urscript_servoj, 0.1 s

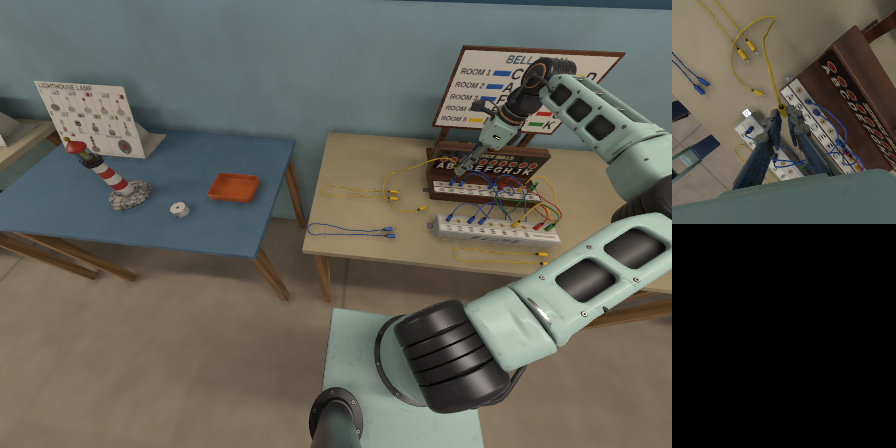R joints 63 73 87 77 115 -85 -53, 587 -193 181, 7 16 -98, 92 -40 0, 13. Torso joints 404. Base. Camera -10 144 687, 54 7 -84, 13 -99 0
servoj([1.0930, 1.2781, 1.5182, 1.3409, 2.0077, -1.4762, -0.9246])
rq_move(232)
set_torso([0.404])
set_base([0.000, 0.000, 0.0000])

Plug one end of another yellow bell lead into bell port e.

servoj([1.2257, 1.3234, 1.5503, 1.3713, 2.0416, -1.3559, -0.7781])
rq_move(255)
